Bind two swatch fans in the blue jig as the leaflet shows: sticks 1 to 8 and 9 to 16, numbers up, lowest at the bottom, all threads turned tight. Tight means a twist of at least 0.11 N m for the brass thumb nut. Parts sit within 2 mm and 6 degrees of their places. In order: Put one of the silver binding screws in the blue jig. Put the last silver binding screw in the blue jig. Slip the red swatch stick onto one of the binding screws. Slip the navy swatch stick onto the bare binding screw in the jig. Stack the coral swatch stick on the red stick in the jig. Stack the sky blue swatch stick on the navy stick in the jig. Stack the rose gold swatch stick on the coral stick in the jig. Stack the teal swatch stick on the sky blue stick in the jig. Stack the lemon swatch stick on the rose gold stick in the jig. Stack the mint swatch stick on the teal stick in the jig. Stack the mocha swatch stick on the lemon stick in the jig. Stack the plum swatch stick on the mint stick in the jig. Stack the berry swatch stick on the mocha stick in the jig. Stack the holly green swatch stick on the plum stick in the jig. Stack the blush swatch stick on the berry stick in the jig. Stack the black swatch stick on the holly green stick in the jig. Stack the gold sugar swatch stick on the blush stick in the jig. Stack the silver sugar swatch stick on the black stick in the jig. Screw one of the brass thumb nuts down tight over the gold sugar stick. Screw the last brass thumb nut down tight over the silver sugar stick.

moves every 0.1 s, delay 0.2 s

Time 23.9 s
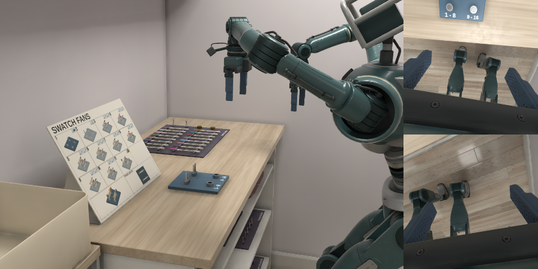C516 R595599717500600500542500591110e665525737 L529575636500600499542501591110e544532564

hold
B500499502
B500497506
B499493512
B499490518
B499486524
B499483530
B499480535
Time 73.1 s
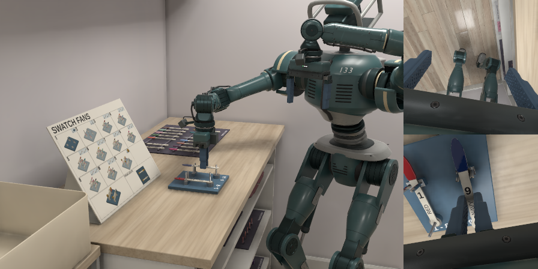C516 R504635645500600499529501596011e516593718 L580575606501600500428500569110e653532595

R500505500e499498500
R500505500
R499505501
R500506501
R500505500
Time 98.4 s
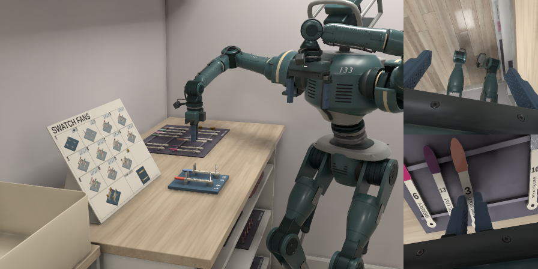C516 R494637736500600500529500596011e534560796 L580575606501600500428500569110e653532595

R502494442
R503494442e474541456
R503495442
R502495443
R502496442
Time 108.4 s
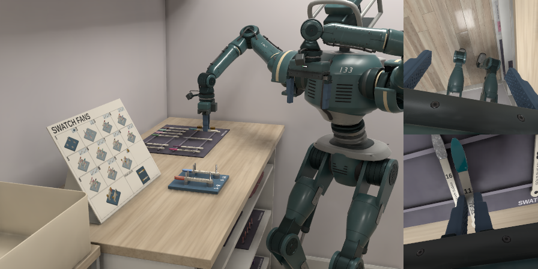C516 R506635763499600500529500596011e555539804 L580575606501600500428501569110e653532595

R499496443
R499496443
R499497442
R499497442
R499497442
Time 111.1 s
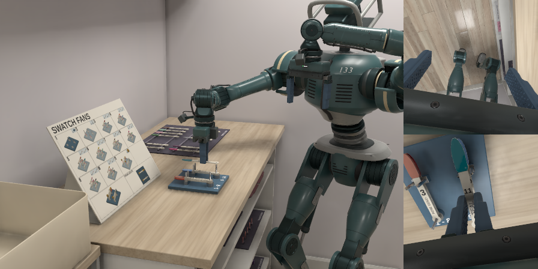C516 R504631645500600500529500596011e516591718 L580575606501600500428500569110e653532595

R500505500
R500506500
R500506500
R500506500
R500505500
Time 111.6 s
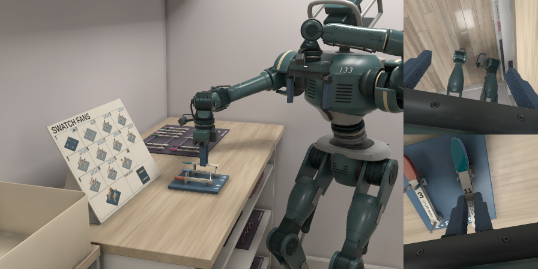C516 R503633645500600500529500596011e517593718 L580575606501600500428500569110e653532595

R500505500
R500505500
R500506500
R500506500
R500505500
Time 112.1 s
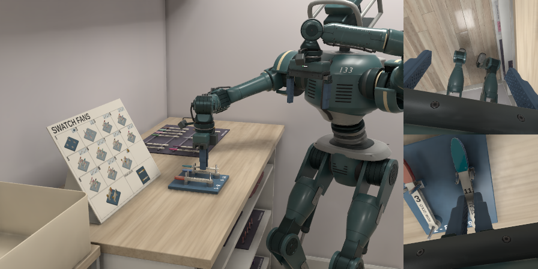C516 R503636645500600500530500596011e517594718 L580575606501600500428500569110e653532595

R500504500
hold
R501501500500500500513
hold
hold
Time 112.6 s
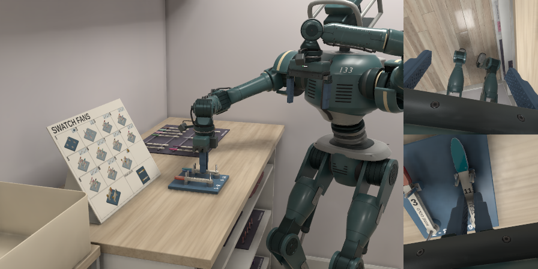C516 R503638645500600500530500596011e517595718 L580575606501600500428500569110e653532595

hold
hold
hold
R498487502
R496476506
R487476520
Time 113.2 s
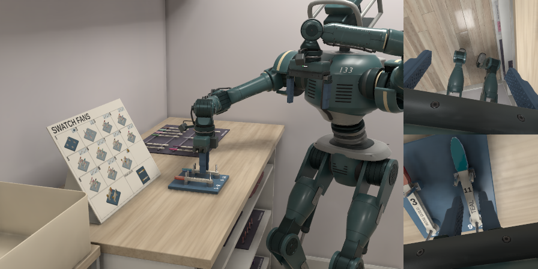C516 R504638645500600500530500596024e517595718 L580575606501600500428500569110e653532595

R478487535
R471496545500500500500
R470502547500500500503e493495542
R470504547
R470505548
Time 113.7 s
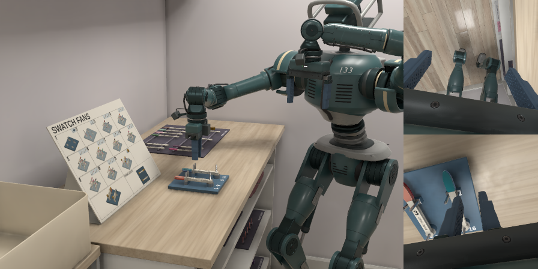C516 R495630658500600500529500596024e514592729 L580575606501600500428500569110e653532595

R470505547
R470505548
R470505548
R469505548
R469504548
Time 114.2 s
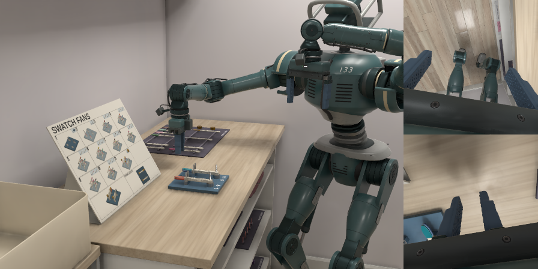C516 R480633683500600500529500596027e513590750 L580575606501600500428500569110e653531595

R470505548501500500503
R470505548
R470505547
R471504546e503491514
R472504544
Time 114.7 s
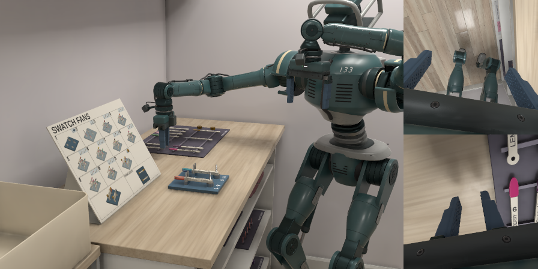C516 R464635708500600500529500596030e515587763 L580575606501600500428500569110e653531595

R478502534
R485502524
R493501512
hold
R500500500
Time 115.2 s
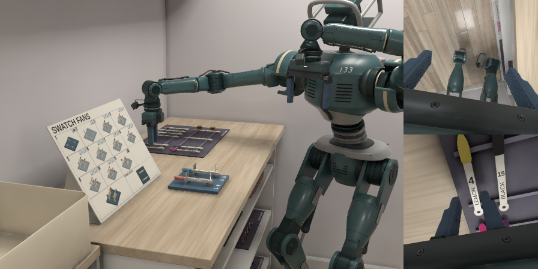C516 R452637727500600499529500596030e516584767 L580575606501600500428500569110e653532595

hold
R500501500500500501495
R501507499
R501513499500500500495
R501515499
R501513500
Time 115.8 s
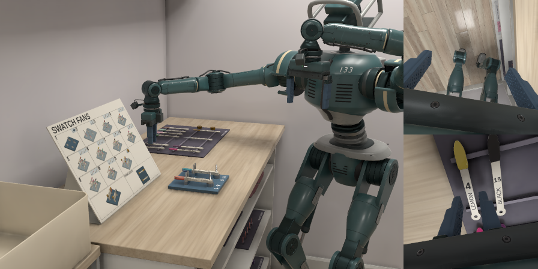C516 R451638728499600500529500596025e516584767 L580575606501600500428500569110e653531595

hold
R500502499
hold
R500500500500500500476
hold
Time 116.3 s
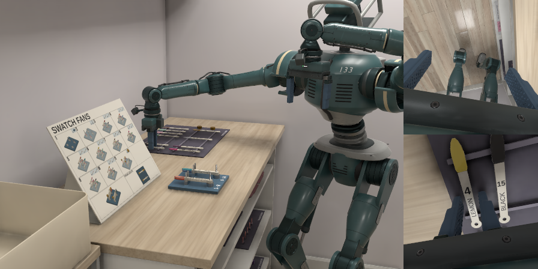C516 R452643728500600500529500596024e516586767 L580575606501600500428500569110e653531595

hold
hold
hold
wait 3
R502488497
R505477492
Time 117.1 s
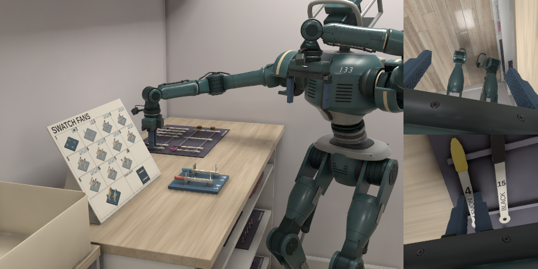C516 R452643728500600500529500596011e516586767 L580575606501600500428500569110e653531595

R516477478
R529487465
R536493456
R536495455
R536496454e496503487
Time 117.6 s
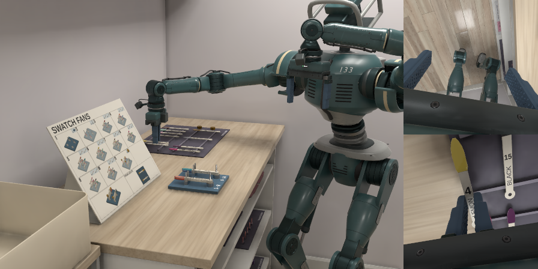C516 R458635720499600500529500596011e516584768 L580575606501600500428501569110e653531595

R535496452499500499500
R531495451
R529495449
R525495448
R522495447
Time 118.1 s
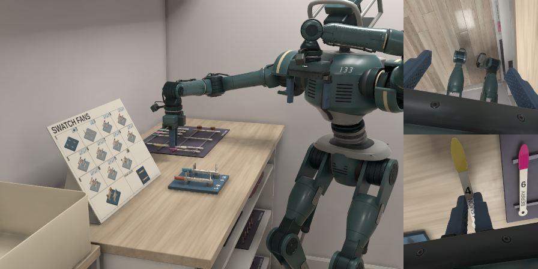C516 R476633695499600500529500596011e514587760 L580575606501600500428501569110e653532595

R519496445
R516496445
R513496444e502497448
R511496444e505492447
R511496444
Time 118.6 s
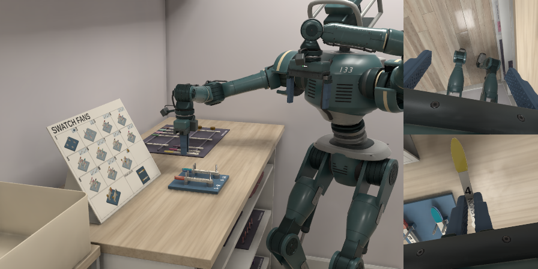C516 R487630667500600500529500596011e513591736 L580575606501600500428501569110e653531595

R512497444
R514500446
R515502450
R514503462
R510503474499500501500
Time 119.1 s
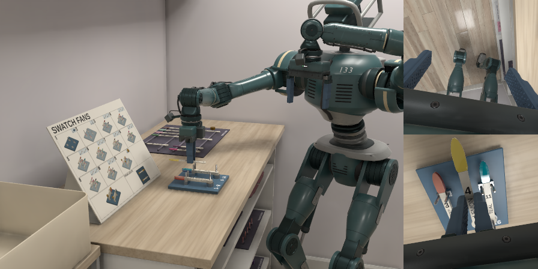C516 R494629638501600500529499596011e519586708 L580575606501600500428501569110e653532595

R505502486
hold
hold
hold
hold
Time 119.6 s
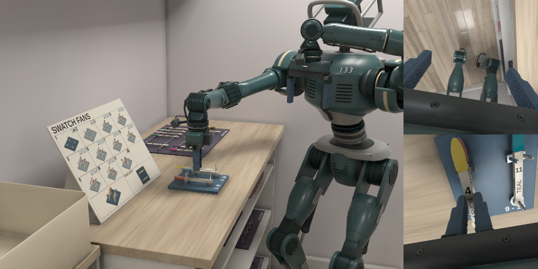C516 R498630626500600500529500596011e525584696 L580575606501600500428501569110e653532595

R500501500
R500503500
R500505500
R500505500
R500505500
R500505500
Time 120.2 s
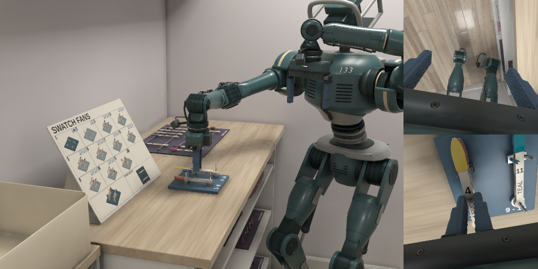C516 R498631626500600500529500596011e525585696 L580575606501600500428500569110e653532595

R500505501
R500505500
R500505500
R500505500
R500505500
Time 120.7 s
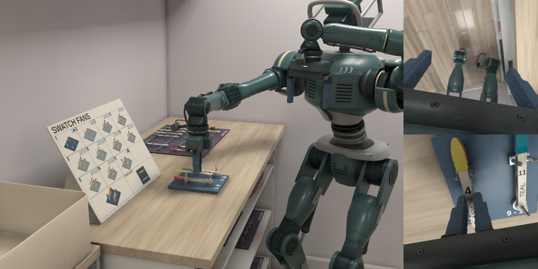C516 R498634626500600500530500596011e526586696 L580575606501600500428500569110e653532595

R500506500
R500506500
R500505500
R500504500
hold
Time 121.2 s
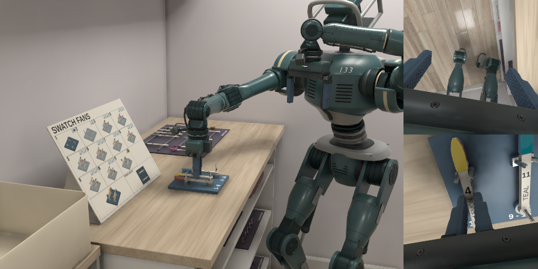C516 R498637626500600500530500596011e526587696 L580575606501600500428500569110e653532595

R500501500500500500513
hold
hold
hold
hold
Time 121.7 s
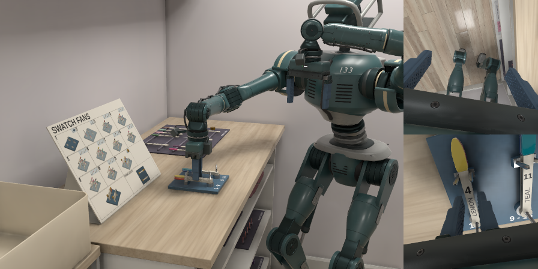C516 R498638626500600500530500596024e526588696 L580575606501600500428500569110e653532595

hold
R500488503
R499477508
R495478524
R493487541e476504544
R491497553
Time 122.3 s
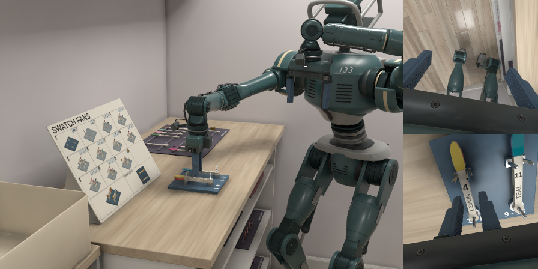C516 R498632628499600500529501596024e525587698 L580575606501600500428500569110e653532595

R492501556
R492503557
R491503557
R491504557501500499500
R491504556
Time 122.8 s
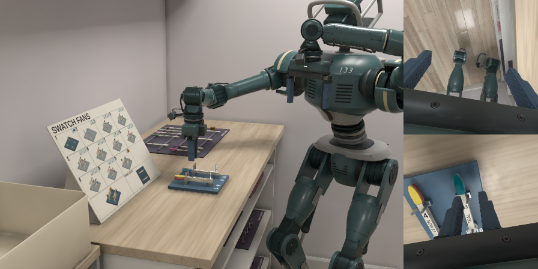C516 R493630655499600499529501596024e514591724 L580575606501600500428500569110e653532595

R491504556
R491503556500500499503
R491503556e506488553
R490503556
R490503556
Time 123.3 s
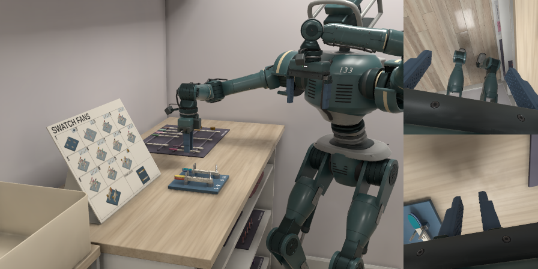C516 R489632685499600499529501596027e513591752 L580575606501600500428500569110e653532595

R491503556
R491502556
R491502555
R490502556
R491503557
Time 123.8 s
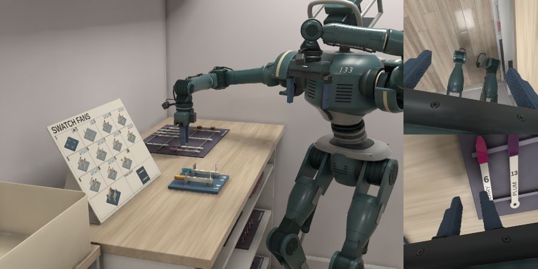C516 R484633714500600499529501596027e520581777 L580575606501600500428500569110e653532595

R491503556501500500500
R491503556
R490502556
R491502556500500500503
R491502556e517482513
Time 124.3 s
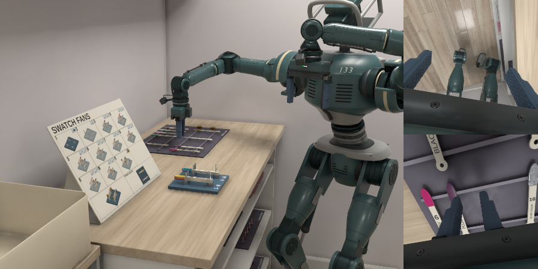C516 R479635743500600500529500596027e531566793 L580575606501600500428500569110e653532595

R491503556
R490503556
R491502557501500500500
R492502554
R492502550
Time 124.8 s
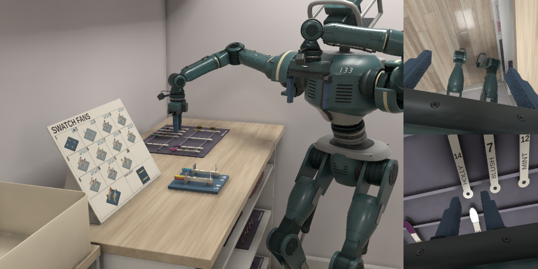C516 R474637772500600499529501596030e539557800 L580575606501600500428500569110e653532595

R493502539
R495501528
R498501514
hold
R500500500
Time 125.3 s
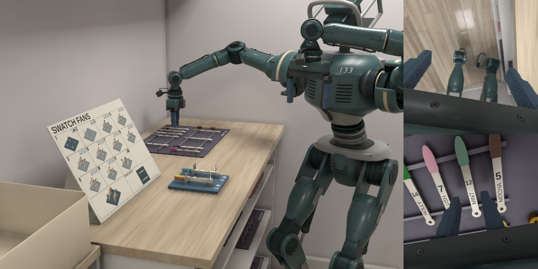C516 R471637793500600499529501596030e541556801 L580575606501600500428500569110e653532595

hold
R500501500501501500495
R499507499
R499513497500500500496
R499515498
R500513499
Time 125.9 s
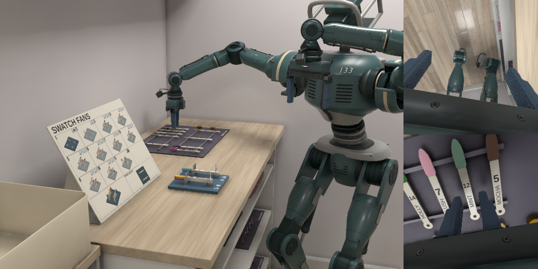C516 R471639792500600500530500595024e540556801 L580575606501600500428500569110e653532595

R500507500
R500503500
hold
R500500499500500500476
hold
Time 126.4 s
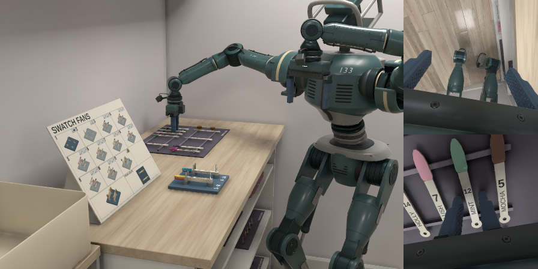C516 R470644792500600500530500596024e539558800 L580575606501600500428500569110e653532595

hold
hold
hold
hold
R501488497
R502477491
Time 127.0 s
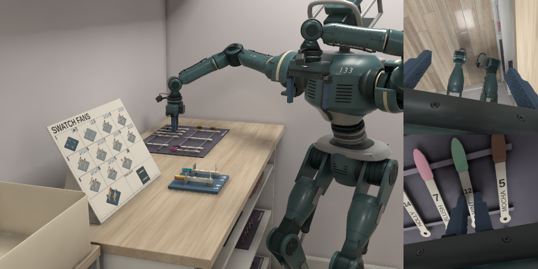C516 R470644792500600500530500596011e539558800 L580575606501600500428500569110e653532595

R506477473
R510487455
R511494446
R512495443
R513496443
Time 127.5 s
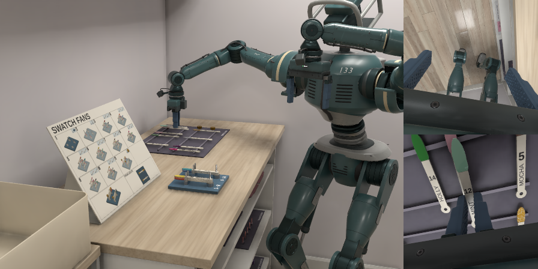C516 R473636779499600500530500596011e541555801 L580575606501600500428501569110e653532595

R513496443499500500500
R513497443
R513497443
R513497442
R513496442
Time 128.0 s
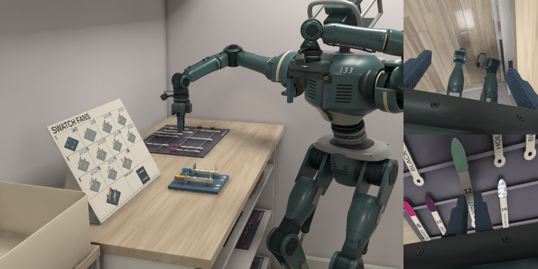C516 R480633749499600500530500596011e536559798 L580575606501600500428501569110e653532595

R512497443
R512497444
R513497444e478531466
R513497443e479527462
R513498442499499500500
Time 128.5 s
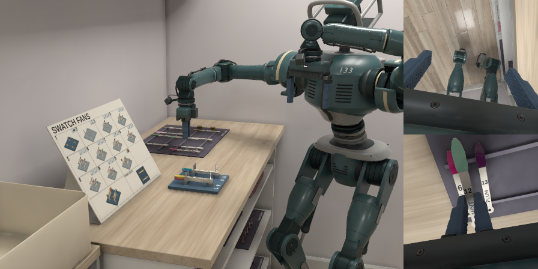C516 R487631720499600500530500595011e525575787 L580575606501600500428501569110e653532595

R513498444
R513498444
R513498443
R513498443
R513497444
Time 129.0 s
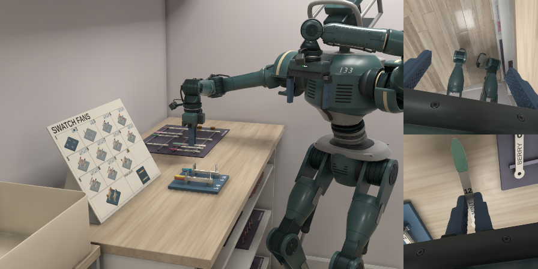C516 R493630690500600500529500596011e515588764 L580575606501600500428501569110e653532595

R513498444
R512499444
R512501445
R512502449
R509504460e507496464
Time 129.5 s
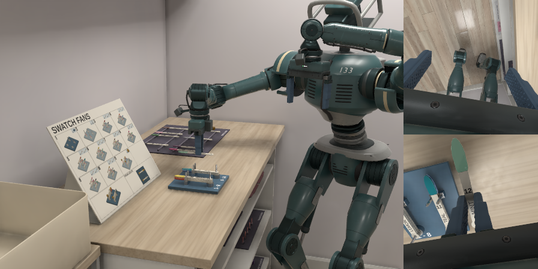C516 R500629661500600500529500596011e513593735 L580575606501600500428501569110e653532595

R506504472
R502502486
R501501496
hold
hold
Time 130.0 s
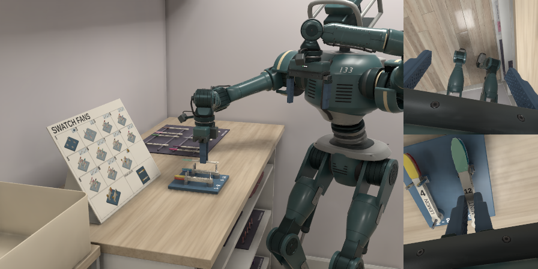C516 R503630645500600500529500596011e517592717 L580575606501600500428501569110e653532595

hold
R500501500
R500503500
R500505501
R500506501
R500506500
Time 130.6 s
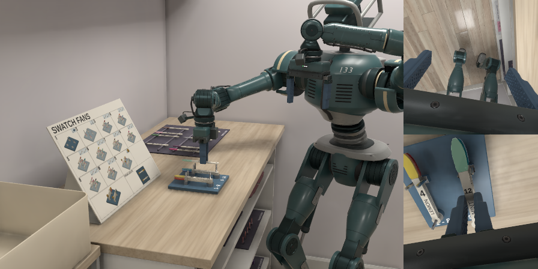C516 R504631645500600500529500596011e517592718 L580575606501600500428500569110e653532595

R500506500
R500505500
R500505500
R500506500
R500506500
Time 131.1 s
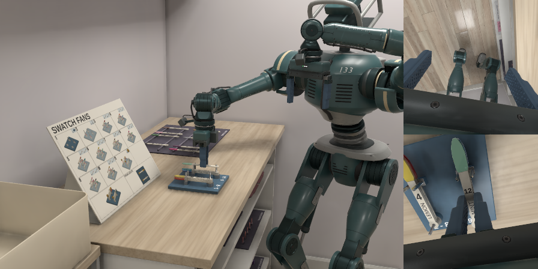C516 R503634645500600500529500596011e517594718 L580575606501600500428500569110e653532595

R500506500
R500506500
R500506500
hold
R500501500500500500513
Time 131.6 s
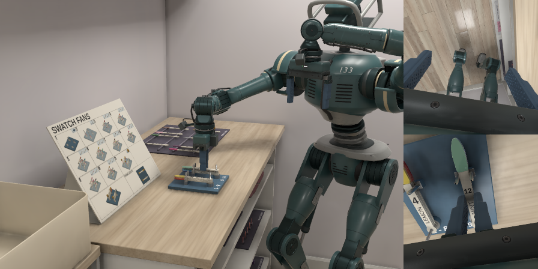C516 R503637645500600500529500596011e517595718 L580575606501600500428500569110e653532595

hold
hold
hold
hold
hold
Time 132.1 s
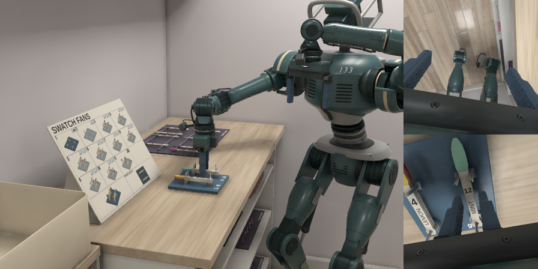C516 R503638645500600500529500596024e517595718 L580575606501600500428500569110e653532595

R499487503
R498477509
R495478525
R492488543
R490496553
R490501555
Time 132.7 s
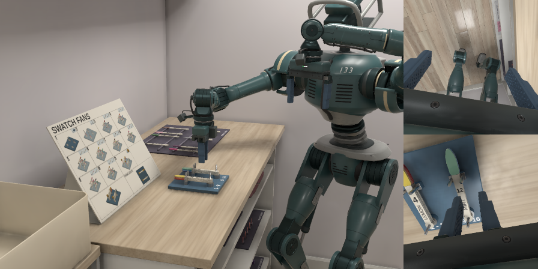C516 R502630652499600500529501596024e516593722 L580575605501600500428500569110e653532595

R490504556e498495555
R489503557501500499503
R489503557
R489503557
R489503557
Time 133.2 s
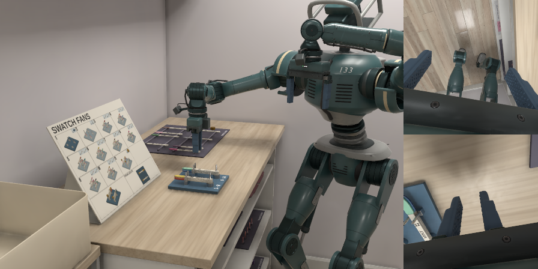C516 R497631681500600500529500596027e514592750 L580575606501600500428500569110e653532595

R489503557
R490503556
R489503557
R489502557
R489502557
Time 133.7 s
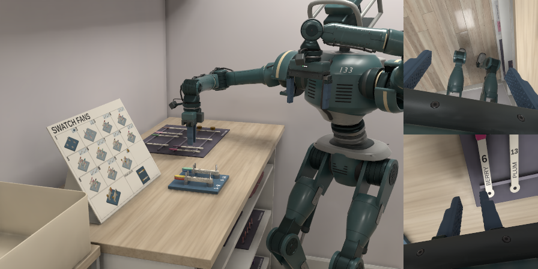C516 R491633711500600500529500596027e520582777 L580575606501600500428500569110e653532595

R490503556
R489503557
R489503557
R490503556e521474515
R489502557e520479513
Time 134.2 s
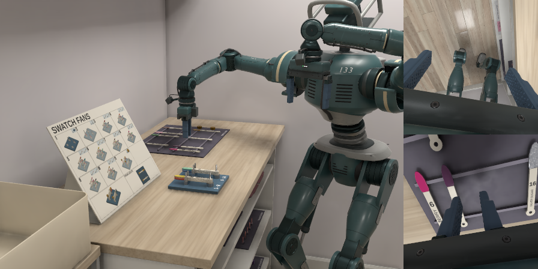C516 R486634741500600500529500596027e532563795 L580575606501600500428500569110e653532595

R489502557e517484510
R489503557e515486508
R489503557501501500503e511492506
R489502557
R490503556
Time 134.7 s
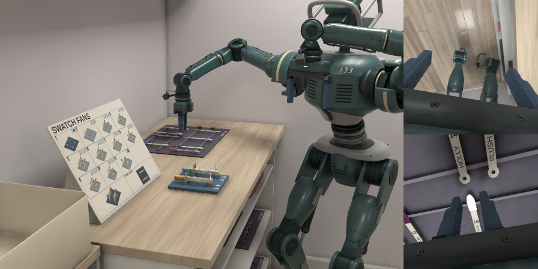C516 R480636770500600499529501596027e542553801 L580575606501600500428500569110e653532595

R490503554
R491502551
R493502540
R495501528
R497501514
